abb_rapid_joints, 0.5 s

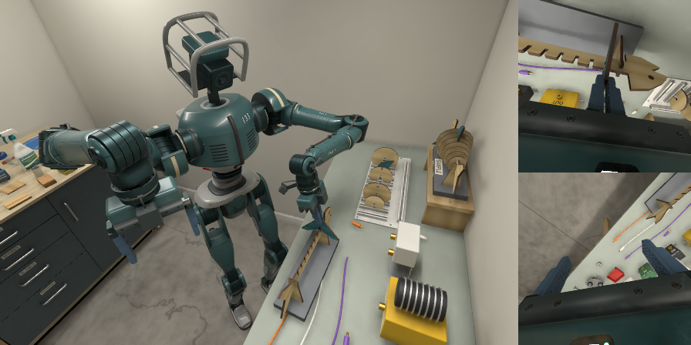R joints 142 45 -126 76 -58 103 -150, 474 -339 433, 0 0 -100, 12 99 0, 110. L joints 81 32 -85 114 69 -98 105, 431 104 162, 23 11 -97, -42 91 0, 5. Torso joints 474. Base. Camera 879 -341 811, -71 40 -58, 55 82 -12
T_ROB_R: MoveAbsJ [141.9,45.3,-125.6,76.1,-58.1,103.0,-149.6], vmax, fine, tool0;
T_ROB_R: g_MoveTo 110.0;
T_ROB_L: MoveAbsJ [80.9,31.6,-85.0,114.0,68.8,-97.6,105.5], vmax, fine, tool0;
T_ROB_L: g_MoveTo 4.7;
Set_torso [474.3];
Set_base [0.0,0.0,0.0];

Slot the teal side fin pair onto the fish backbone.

T_ROB_L: MoveAbsJ [79.7,31.8,-85.9,114.1,67.3,-96.7,105.7], vmax, fine, tool0;
T_ROB_L: g_MoveTo 0.4;
Set_base [0.1,0.0,0.0];
